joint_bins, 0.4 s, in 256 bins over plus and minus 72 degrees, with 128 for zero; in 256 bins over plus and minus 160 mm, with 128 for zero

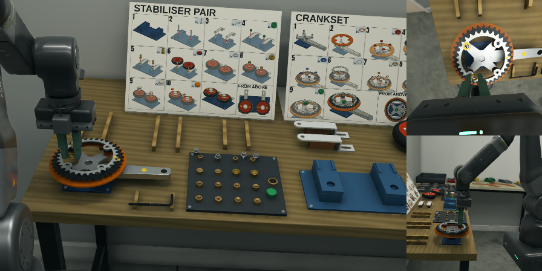R joints 1 25 111 0 44 6, 412 -70 96, 0 0 -100, -12 -99 0, 16. Torso joints 478. Base. Camera -441 -231 737, 81 -11 -57, -10 -99 5

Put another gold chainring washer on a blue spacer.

125 129 130 128 125 131 31 128 128 128 128
